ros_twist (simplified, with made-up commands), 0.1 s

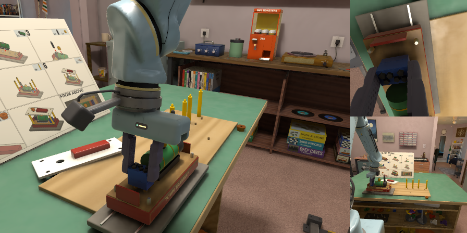R 526 80 88, 0 17 -99, 100 0 0, 32. Camera 326 352 295, 40 -84 -36, -89 -45 4

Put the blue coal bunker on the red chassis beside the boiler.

twist: {linear: {x: -0.001, y: -0.001, z: -0.036}, angular: {x: 0.00, y: 0.00, z: 0.00}}
gripper: {position: 0.024}
